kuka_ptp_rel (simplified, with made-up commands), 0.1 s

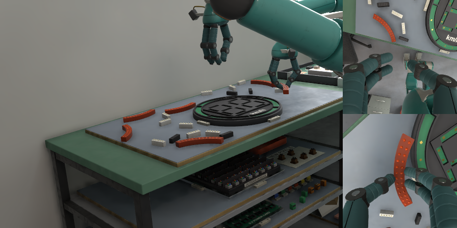R joints 125 75 -85 119 103 -81 24, 460 -167 86, 4 4 -100, 69 72 6, 14, tips 0 -16 145, 12 15 146, -12 15 146. L joints 153 83 -95 106 -58 99 -35, 450 236 251, 0 0 -100, 0 -100 0, 24, tips 0 21 145, 12 -20 146, -12 -20 146. Torso joints 354. Base. Camera -251 1291 463, 62 -74 -27, -78 -62 -9

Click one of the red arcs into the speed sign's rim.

R: PTP_REL {A1 0.38, A2 -2.76, A3 -0.38, A4 -1.33, A5 -0.24, A6 0.53, A7 0.96}
R: GRIP(0.0)
L: PTP_REL {A1 0.01, A2 -0.04, A3 0.00, A4 0.02, A5 0.01, A6 -0.01, A7 0.06}
L: GRIP(23.4)
